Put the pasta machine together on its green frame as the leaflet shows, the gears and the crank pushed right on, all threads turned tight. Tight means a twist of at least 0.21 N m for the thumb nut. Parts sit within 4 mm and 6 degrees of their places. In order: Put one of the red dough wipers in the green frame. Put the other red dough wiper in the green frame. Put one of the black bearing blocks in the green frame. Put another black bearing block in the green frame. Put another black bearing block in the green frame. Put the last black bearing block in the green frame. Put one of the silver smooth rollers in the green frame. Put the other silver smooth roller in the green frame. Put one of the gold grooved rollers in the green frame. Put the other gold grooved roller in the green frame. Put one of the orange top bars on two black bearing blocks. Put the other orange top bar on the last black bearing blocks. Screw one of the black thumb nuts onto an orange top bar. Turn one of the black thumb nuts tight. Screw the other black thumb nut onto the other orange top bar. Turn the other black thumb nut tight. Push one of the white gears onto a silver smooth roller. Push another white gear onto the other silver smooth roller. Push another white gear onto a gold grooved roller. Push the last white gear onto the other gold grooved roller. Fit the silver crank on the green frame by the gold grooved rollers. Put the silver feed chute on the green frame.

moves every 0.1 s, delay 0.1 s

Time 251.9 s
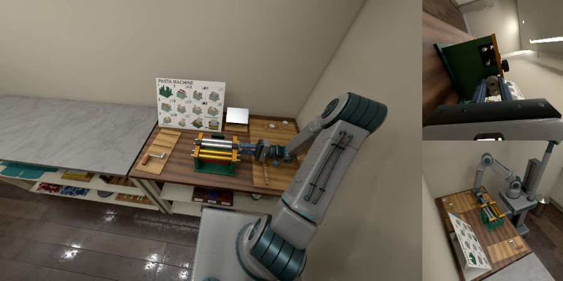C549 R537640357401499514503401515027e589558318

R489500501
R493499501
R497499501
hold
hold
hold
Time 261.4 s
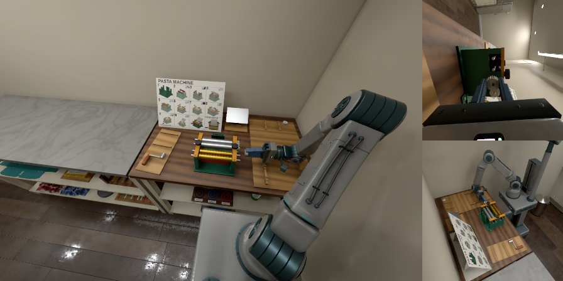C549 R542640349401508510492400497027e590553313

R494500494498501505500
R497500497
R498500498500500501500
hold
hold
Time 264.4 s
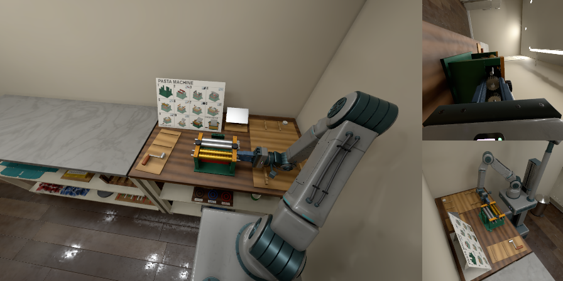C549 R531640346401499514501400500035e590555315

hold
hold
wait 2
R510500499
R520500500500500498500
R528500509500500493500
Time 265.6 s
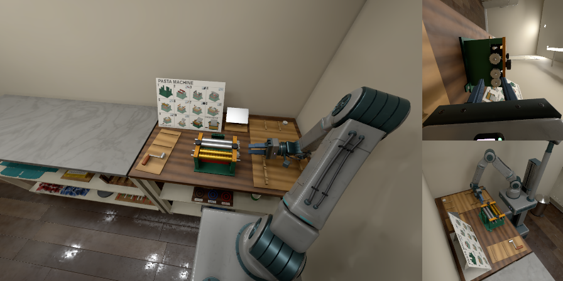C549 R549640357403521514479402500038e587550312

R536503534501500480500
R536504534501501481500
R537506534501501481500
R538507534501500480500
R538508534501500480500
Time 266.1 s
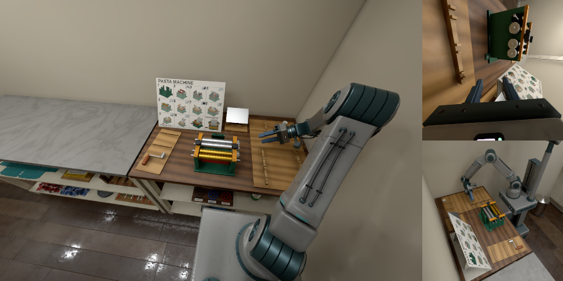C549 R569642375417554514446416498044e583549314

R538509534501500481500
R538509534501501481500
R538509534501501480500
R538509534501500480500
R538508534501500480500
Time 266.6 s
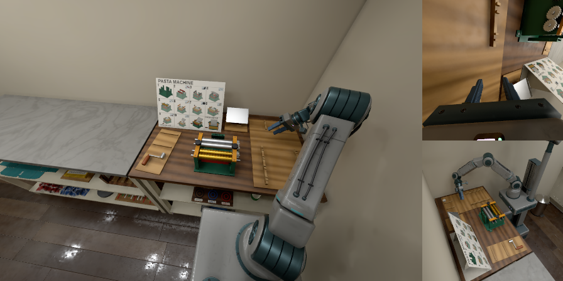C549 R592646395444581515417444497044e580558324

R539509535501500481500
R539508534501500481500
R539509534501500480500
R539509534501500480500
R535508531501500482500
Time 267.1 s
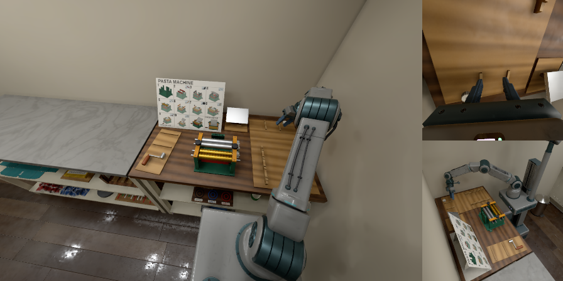C549 R613651413476596516403476496044e579573335

R532507527501501484500
R523505520500501488500
R515504513500500492500
R509503507
R505501503501500498500
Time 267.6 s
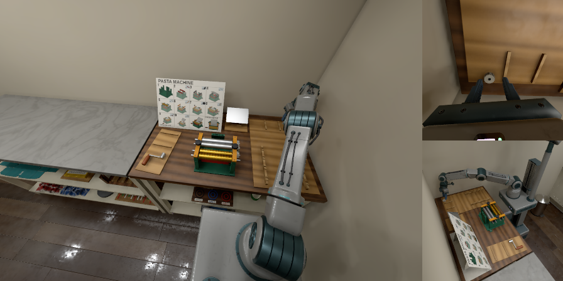C549 R625653424497599516400498497044e580586340

R502501501
hold
hold
hold
hold
R500506501
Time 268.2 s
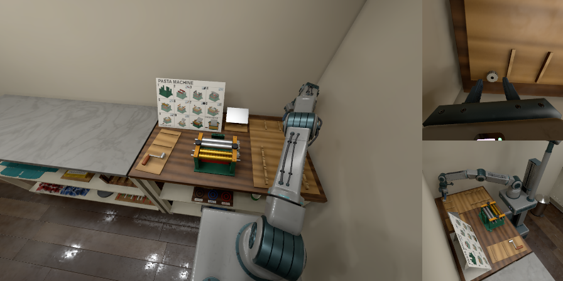C549 R627653425499598517400500497044e581587341

R501513503
R501516503
R500514503
R499512502
R500510502
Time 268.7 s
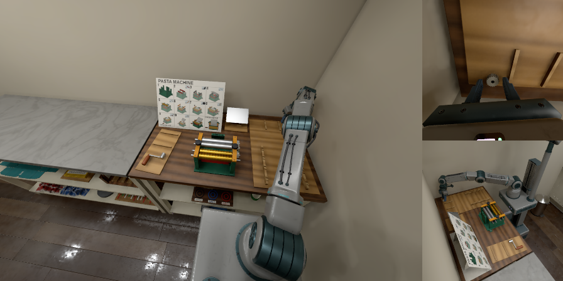C549 R627660426499599517400500497044e582592342

R500507501
hold
R499501500
R500500500500500500460
R500500500499500500460
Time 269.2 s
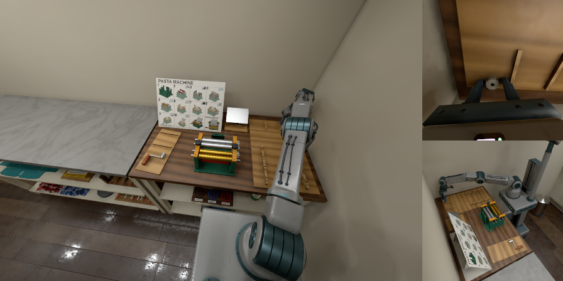C549 R627662427499598517400500497033e582594342

R500500500499500500467
R500500500500500500500
hold
hold
hold
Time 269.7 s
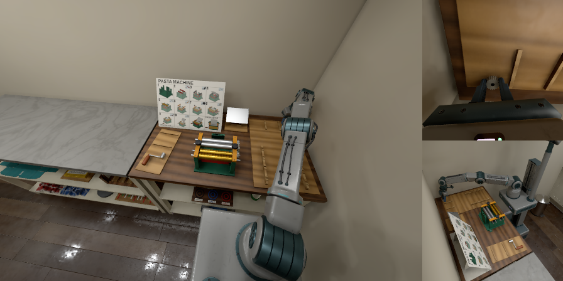C549 R627662427499599517400500497027e582594342

R496492496500500502500
R490483490500501505500
R479476480501501510500
R470475470501501514500
R465474464500501517500
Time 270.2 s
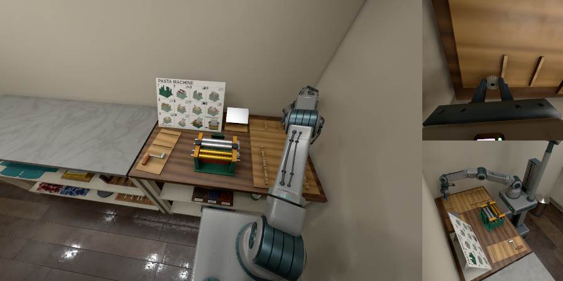C549 R618654419486597518401486498027e579576337

R463474463500502519500
R463474463500502520500
R463473463500501519500
R463473463500501519500
R463473463501501519500
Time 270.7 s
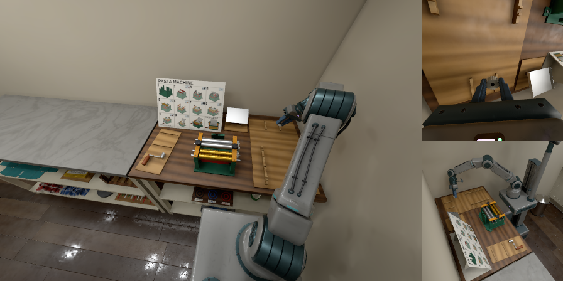C549 R600641402458589520409457500027e577558325

R464472463501501519500
R465471463500502519500e501474469
R466472462500502520500
R467474461500501520500
R466483461501501520500
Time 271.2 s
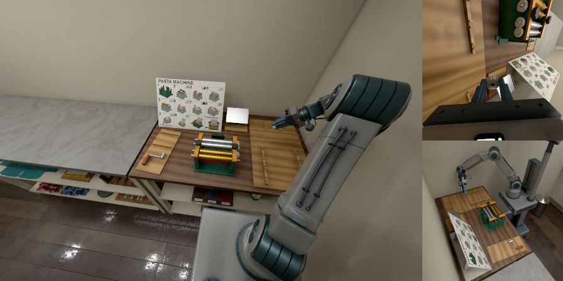C549 R579625380429567524432427502027e576540306

R465493462501501519500
R465504463500501519500
R465511463500501520500
R465517464501502520500
R465519464501502519500
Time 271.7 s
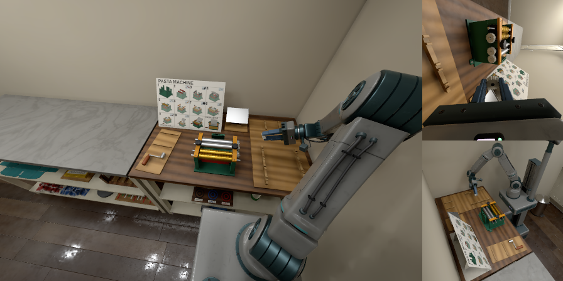C549 R562626362413541527458409502027e577537300

R465520465501501519500
R466520466501501518500
R469519468500501517500
R472516471500501515500
R479512478500501511500
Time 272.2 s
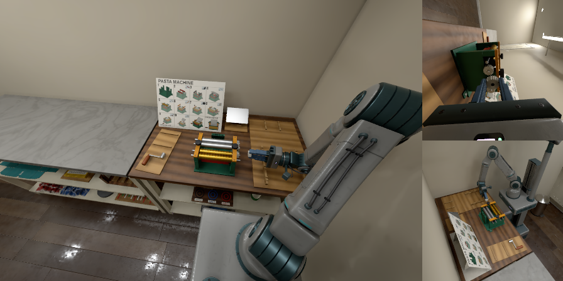C549 R544637344405509530491400502027e587545305

R486508486500500507500
R492505492500500504500
R496503496500500502500
hold
hold
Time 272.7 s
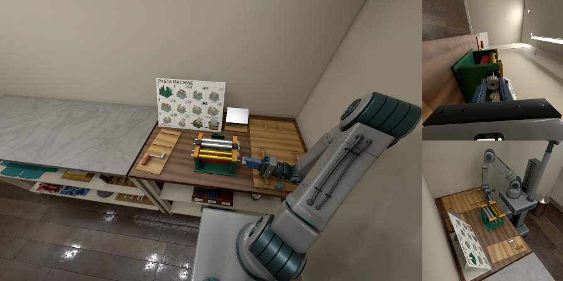C549 R538640338405500531501400502027e593552309

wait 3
R497500501
R494500501
R493500501
R495500501
R496500501
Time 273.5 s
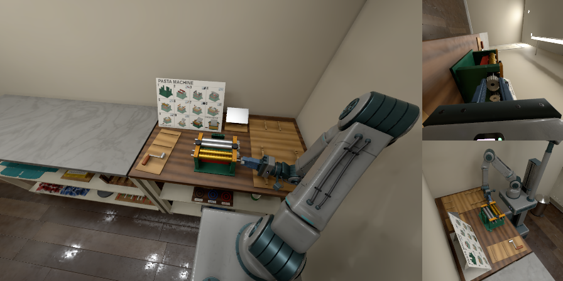C549 R537640339405500531501400502027e592552310

R495500501
hold
hold
R500500500
hold
hold
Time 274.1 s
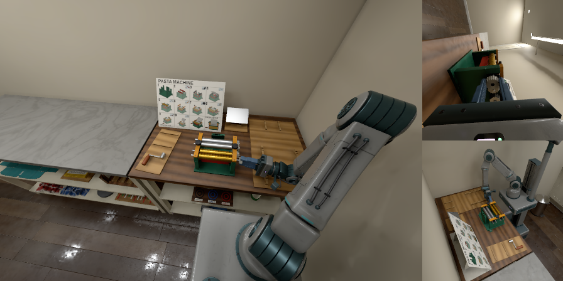C549 R535640339405500531501400502027e592552310

R494500500
R489500501
R490499501
R493499501
hold
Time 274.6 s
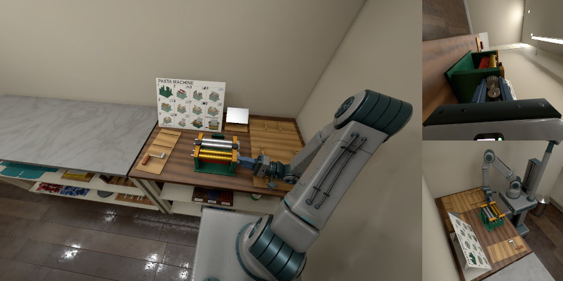C549 R531640339405500531500400502027e590552311

hold
hold
R499500500500500501511
hold
hold
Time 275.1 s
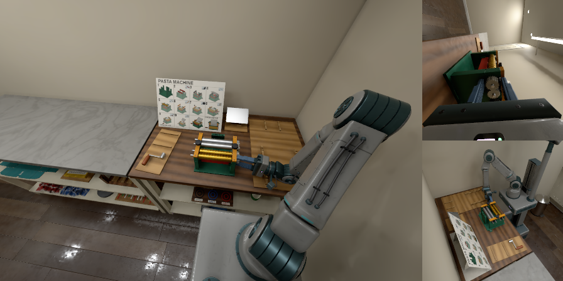C549 R531640339405499531501400502038e590553312

hold
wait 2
R509499497
R517495494500499500500
R515480494502496499500
R507464495504493497500
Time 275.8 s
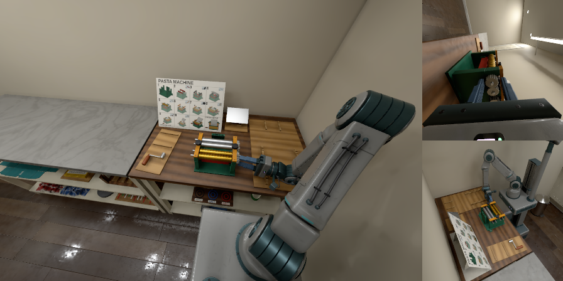C549 R535638338405499530501400502038e590549308

R501453496505491496500
R499449497505490496500
R493451498506488495500
R486457498507485494500
R480469499508484494500
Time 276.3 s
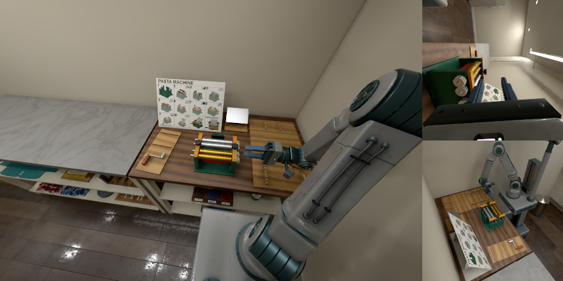C549 R535616336401505514494400493038e575534295

R477481500508484494500
R474491500508484494500
R472497500508484494500
R471500500509484494500
R471502500509484494500
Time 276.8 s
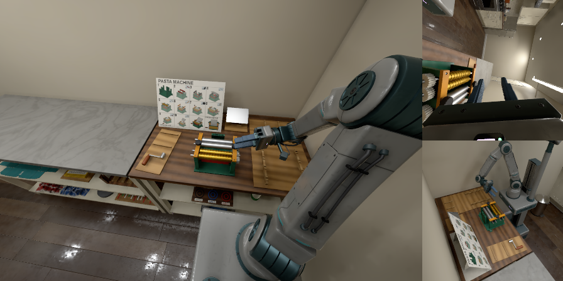C549 R521606336403518483487405473038e562528291

R471502500509485494500
R472502500509485495500
R472502501509484495500
R472502501509484495500
R472502501510485496500
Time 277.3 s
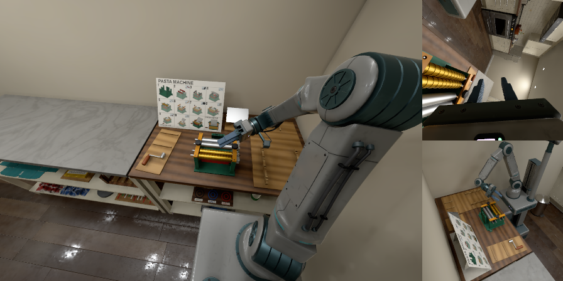C549 R507607336413531462488411456038e557528295

R472502501510485496500
R473502502510485496500
R473502502510484496500
R473502502510484496500
R472502502510485496500
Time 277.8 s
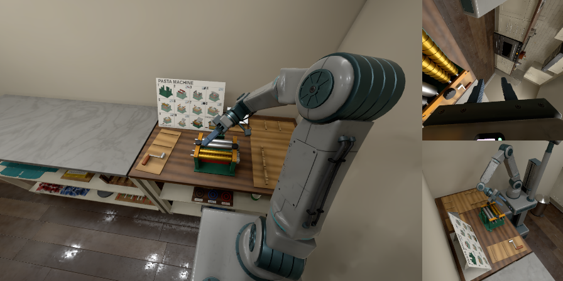C549 R492609337429546446497422438038e551530299

R472502502510485497500e489505511
R473502503511485497500e489506512
R474502504511485497500
R473501503511484498500
R473502503511484498500
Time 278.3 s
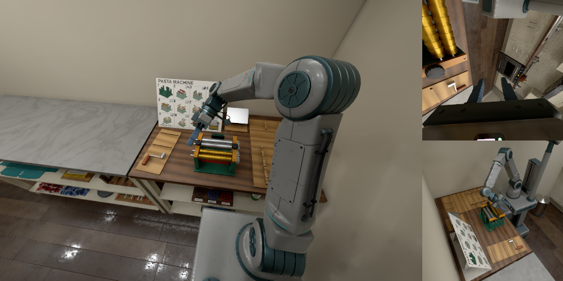C549 R478610339450561439512435425038e544533306

R473502504510485498500
R473502504510485498500
R473502504511484499500
R473501504511484499500
R472501504511485499500
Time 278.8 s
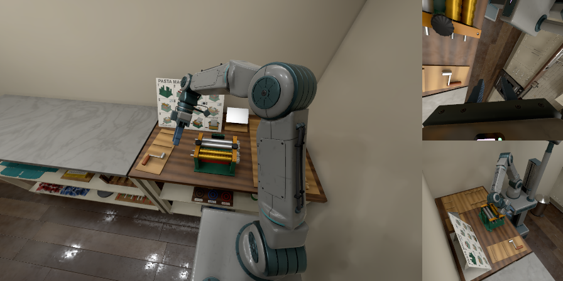C549 R462611341472576441536451421038e531538313

R472502505511485499500
R472502505511485500500
R473501506511485500500
R472501506511485500500
R472501505511484500500
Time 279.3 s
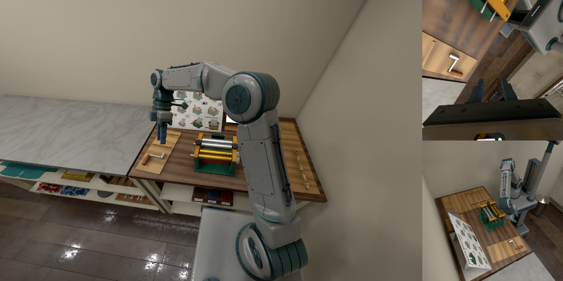C549 R447612344489587452557466425038e518544316

R471502505511484501500
R471501506511485501500
R472501507512485501500
R471502506512485502500
R471503506511485502500
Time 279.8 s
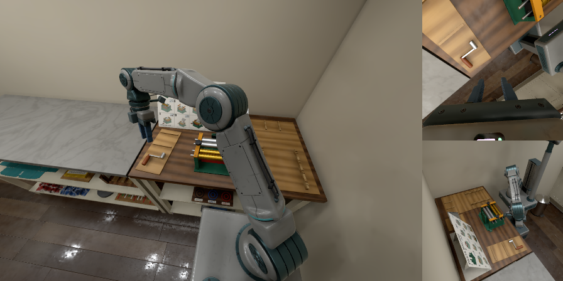C549 R433612347499594467576479438038e506550316

R472508506511484502500
R473515506511484502500
R476526506511485502500
R479537506510486502500e488513502
R486547504508488502500
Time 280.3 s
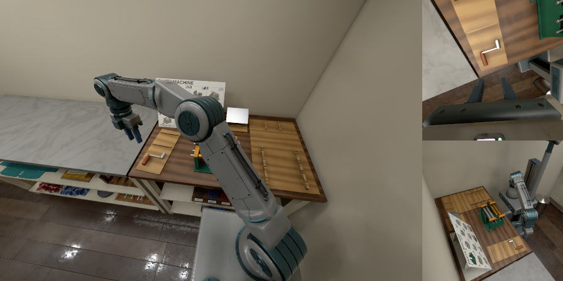C549 R417621351502599488592494462038e493558316

R493551503507491502500
R498549501505494501500
R499544501504495501500
R500534501
R501523500502498501500
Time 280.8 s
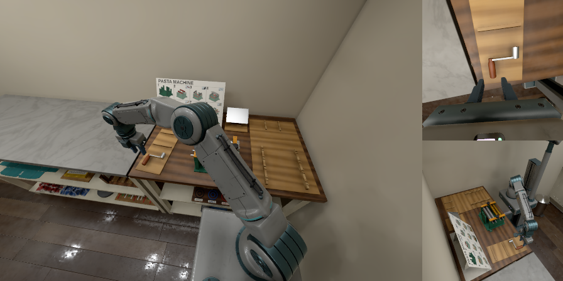C549 R414645352501600498597498474038e491562317

R501513500
R500506500
hold
hold
hold
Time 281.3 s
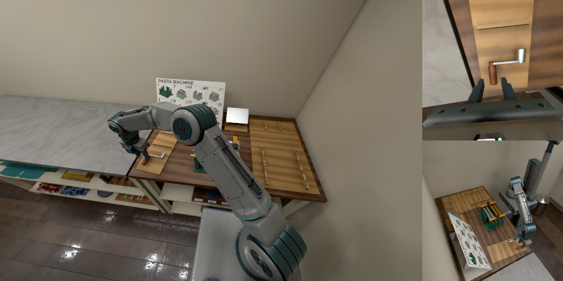C549 R414652352500600500597500476038e490564318

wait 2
R500507499
R501514499
R501518500
R500516500
R500514500
